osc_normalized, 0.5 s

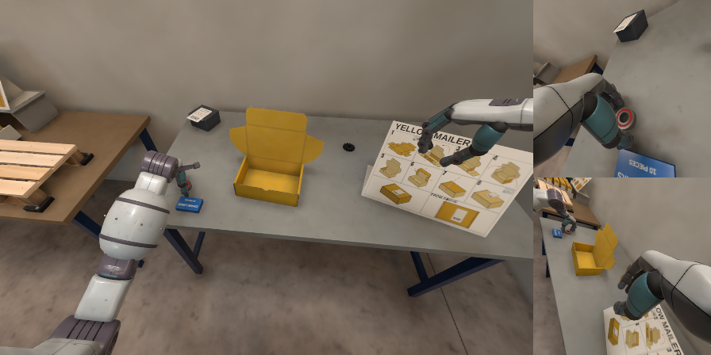R 554 -377 1156, 10 9 -99, 76 64 14, 30, tips 21 33 153, 30 83 154, 6 83 155. L 682 379 822, 0 -1 -100, -88 -48 0, 70, tips 21 -13 153, 30 -103 154, 5 -103 154. Base. Head 3 49. Camera 159 5 1497, 65 4 -76, 6 -100 0

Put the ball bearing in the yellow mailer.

[0.000, 0.000, 0.000, 0.000, 0.000, 0.000, 0.49, 0.000, 0.000, 0.000, 0.000, 0.000, 0.000, 0.000, 0.000, 0.000, 0.000, 0.000, 0.000, 0.000, 0.000, 0.000, 0.08, 0.000, -0.052, 0.000, 0.000, 0.051, 0.000, 0.000, 0.051, 0.000, 0.000, 0.000, 0.000, 0.000, 0.000]
